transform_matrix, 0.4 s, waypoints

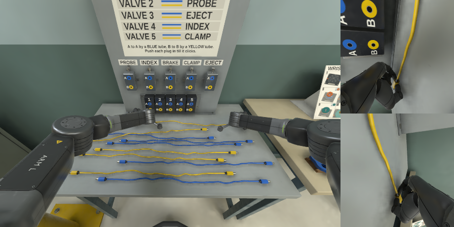R 632 -458 2, -5 -72 -69, 100 -6 0, 2, tips 18 35 105, 19 59 108, 6 44 64, -9 41 57, -21 41 52. L 668 235 2, 3 72 -70, -100 4 0, 2, tips 18 -36 105, 18 -60 107, 6 -44 64, -9 -41 57, -21 -41 52. Base. Head 0 38. Camera 111 -1 561, 75 0 -66, 0 -100 0
right matrix: 0.045 0.998 -0.046 0.632 0.693 -0.064 -0.719 -0.458 -0.720 0.001 -0.694 0.002; gripper: 0.002; thumb: 0.018 0.035 0.105; index: 0.019 0.059 0.108; middle: 0.006 0.044 0.064; ring: -0.009 0.041 0.057; little: -0.021 0.041 0.052
left matrix: -0.029 -0.999 0.032 0.668 -0.696 0.043 0.717 0.235 -0.718 -0.001 -0.696 0.002; gripper: 0.002; thumb: 0.018 -0.036 0.105; index: 0.018 -0.060 0.107; middle: 0.006 -0.044 0.064; ring: -0.009 -0.041 0.057; little: -0.021 -0.041 0.052
base: 0.000 0.000 0.000
head: 0.001 0.656

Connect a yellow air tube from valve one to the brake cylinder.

right matrix: 0.013 1.000 -0.021 0.632 0.698 -0.024 -0.716 -0.454 -0.716 -0.005 -0.698 0.032; gripper: 0.000; thumb: 0.020 0.052 0.096; index: 0.022 0.041 0.096; middle: 0.006 0.045 0.062; ring: -0.010 0.042 0.057; little: -0.021 0.042 0.051
left matrix: -0.055 -0.997 0.050 0.668 -0.697 0.074 0.714 0.234 -0.715 0.004 -0.699 0.025; gripper: 0.000; thumb: 0.020 -0.052 0.095; index: 0.022 -0.042 0.096; middle: 0.006 -0.045 0.063; ring: -0.010 -0.042 0.057; little: -0.022 -0.042 0.051
